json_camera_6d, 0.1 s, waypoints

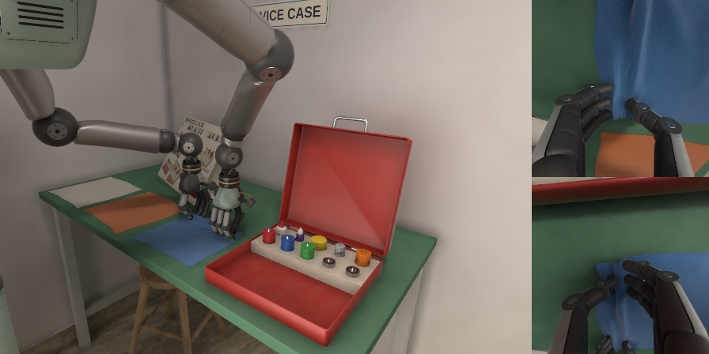R -107 162 982, -2 95 31, -60 24 -77, 8, tips 0 -14 144, 23 12 146, 0 13 146, -23 15 146. L -237 121 1094, -2 95 32, -61 25 -76, 21, tips 0 17 144, 23 -20 146, 0 -21 146, -23 -19 146. Base. Camera 481, 2 -95 -31
{"right": {"position": [-0.107, 0.162, 0.982], "rotation": [0.803, 0.205, -0.560, -0.596, 0.237, -0.768], "gripper": 0.008, "thumb": [0.000, -0.014, 0.144], "index": [0.023, 0.012, 0.146], "middle": [0.000, 0.013, 0.146], "ring": [-0.023, 0.015, 0.146]}, "left": {"position": [-0.237, 0.121, 1.094], "rotation": [0.795, 0.211, -0.569, -0.607, 0.246, -0.756], "gripper": 0.021, "thumb": [0.000, 0.017, 0.144], "index": [0.023, -0.020, 0.146], "middle": [0.000, -0.021, 0.146], "ring": [-0.023, -0.019, 0.146]}, "base": [0.000, 0.000, 0.000]}

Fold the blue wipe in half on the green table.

{"right": {"position": [-0.105, 0.156, 0.982], "rotation": [0.800, 0.202, -0.565, -0.599, 0.241, -0.764], "gripper": 0.010, "thumb": [0.000, -0.014, 0.144], "index": [0.023, 0.013, 0.146], "middle": [0.000, 0.013, 0.146], "ring": [-0.023, 0.013, 0.146]}, "left": {"position": [-0.237, 0.116, 1.092], "rotation": [0.793, 0.212, -0.572, -0.609, 0.232, -0.758], "gripper": 0.021, "thumb": [0.000, 0.018, 0.145], "index": [0.023, -0.018, 0.146], "middle": [0.000, -0.021, 0.146], "ring": [-0.023, -0.019, 0.146]}, "base": [0.000, 0.000, 0.000]}
